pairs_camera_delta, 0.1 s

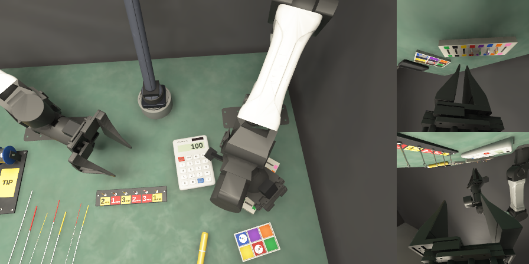R -191 67 614, 91 42 0, 39 -83 40, 75. L 143 141 628, 49 60 63, 69 -71 13, 13. Camera 701, -2 -38 -92

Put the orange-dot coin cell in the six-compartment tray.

L: position x=+7 y=-9 z=+8 rotation rx=-2.4 ry=-5.7 rz=-4.7
